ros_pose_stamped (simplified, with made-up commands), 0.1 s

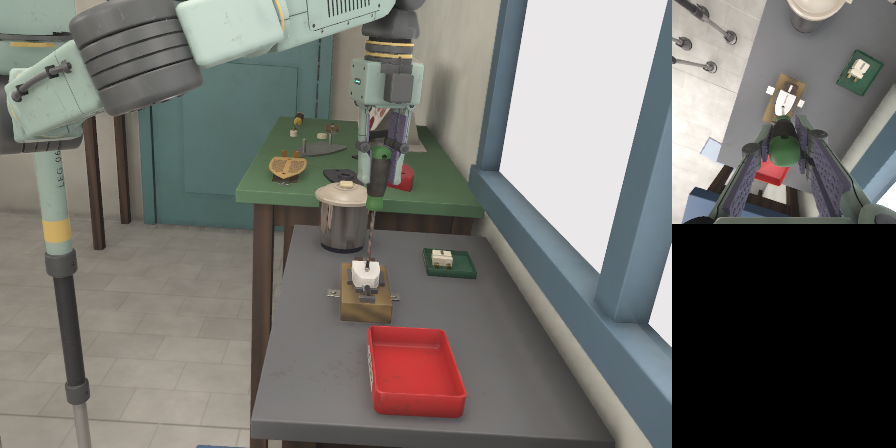R 685 149 917, 0 -1 -100, 75 67 0, 28. Base. Camera 879 -623 1123, -29 89 -35, 94 33 6
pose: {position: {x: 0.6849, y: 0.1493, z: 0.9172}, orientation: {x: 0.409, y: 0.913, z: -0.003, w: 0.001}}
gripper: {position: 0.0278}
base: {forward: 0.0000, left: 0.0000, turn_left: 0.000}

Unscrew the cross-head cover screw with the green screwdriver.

pose: {position: {x: 0.6835, y: 0.1493, z: 0.9162}, orientation: {x: 0.176, y: 0.984, z: 0.003, w: -0.001}}
gripper: {position: 0.0185}
base: {forward: -0.0002, left: -0.0001, turn_left: 0.000}
